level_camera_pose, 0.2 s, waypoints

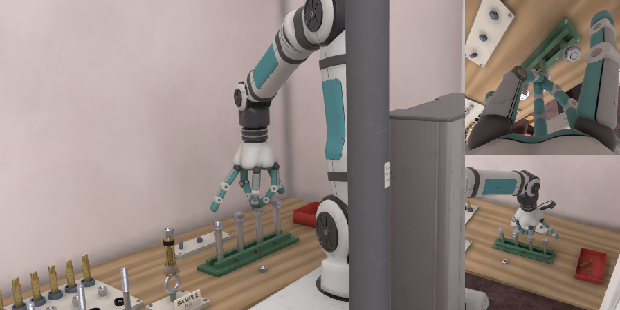R 38 398 1343, -1 100 1, 59 1 -81, 0, tips 0 -10 143, 101 -33 139, 1 5 141, -9 -1 140, -100 -33 140. Camera 1337, -1 20 98, 100 5 0
R509600586499600501559501419000t500500500i500500500m500500500r500500500l500500500

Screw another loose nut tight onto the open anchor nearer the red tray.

R510601585500600500559500419011t500492504i512496490m505503506r502510506l487496490
